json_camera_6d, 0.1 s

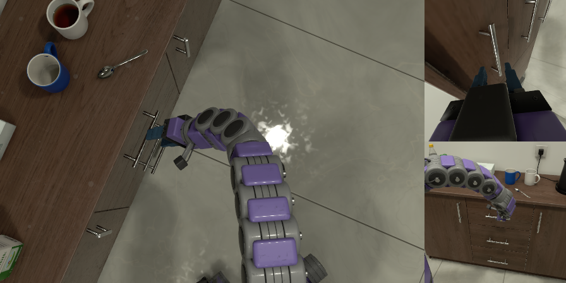R -142 -9 1467, -71 10 70, 69 35 64, 42. Base. Camera 1592, 0 -9 -100
{"arm": {"position": [-0.142, -0.009, 1.467], "rotation": [0.178, -0.933, 0.313, 0.686, 0.346, 0.640], "gripper": 0.042}, "base": [0.000, 0.000, 0.000]}

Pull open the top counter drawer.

{"arm": {"position": [-0.145, -0.009, 1.471], "rotation": [0.179, -0.933, 0.313, 0.686, 0.346, 0.640], "gripper": 0.036}, "base": [0.000, 0.000, 0.000]}
